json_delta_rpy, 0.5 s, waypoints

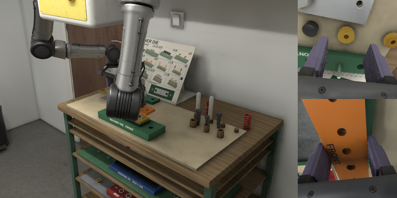R 176 -27 114, 0 -1 -100, 100 7 0, 56. L 341 286 74, 0 0 -100, 0 100 0, 56. Base. Camera -620 -875 635, 66 64 -39, 69 -73 -1

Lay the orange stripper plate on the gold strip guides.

{"right": {"position": {"x": -1.3, "y": 23.5, "z": -2.6}, "rotation": {"roll": 0.4, "pitch": -0.3, "yaw": -4.5}, "grip": 0.49}, "left": {"position": {"x": 0.0, "y": -0.6, "z": -0.2}}, "base": {"forward": 0.0, "left": -0.1, "turn_left": 0.0}}
